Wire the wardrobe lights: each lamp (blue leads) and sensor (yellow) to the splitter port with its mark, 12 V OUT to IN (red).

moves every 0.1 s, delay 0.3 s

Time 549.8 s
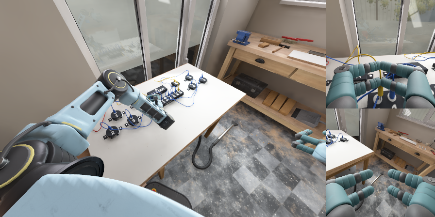C550 R635594295535536586593472474025t519479609i519521609m481521609r481479609e580620199 L478626375450505586587500550000t519504608i519495608m481494608r481506608e455565325 E522550

L487500498
L486500498
L487500498
L488500499
L491501500
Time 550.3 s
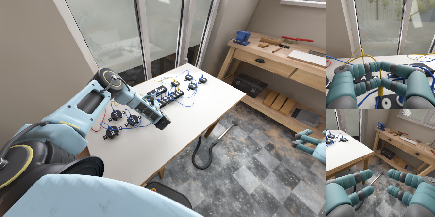C550 R635594295535536586593472474025t519479609i519521609m481521609r481479609e580620199 L473626374450505587587500550000t519504608i519495608m481494608r481506608e451564326 E522550

L494501500
L498500500
L506498501
L514496502
L520495501
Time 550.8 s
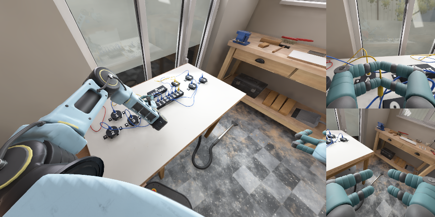C550 R635594295535536586593472474025t519479609i519521609m481521609r481479609e580620199 L469626374450505586587500550000t519504608i519495608m481494608r481506608e449564326 E522550

L522494499
L516494497
L509495496
L502497497
hold
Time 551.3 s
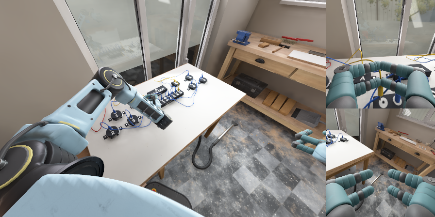C550 R635594295535536586593472474025t519479609i519521609m481521609r481479609e580620199 L477623374450505586586500550000t519504608i519495608m481494608r481506608e453564326 E522550

hold
hold
L498504502
L496507504
L496508504
L497507503
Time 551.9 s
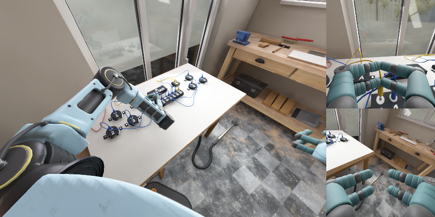C550 R635594295535536586593472474025t519479609i519521609m481521609r481479609e580620199 L478622373450505586586500550000t519504608i519495608m481494608r481506608e454563326 E522550

L498506503
L498506502
L498506502
L498505501
L500503499
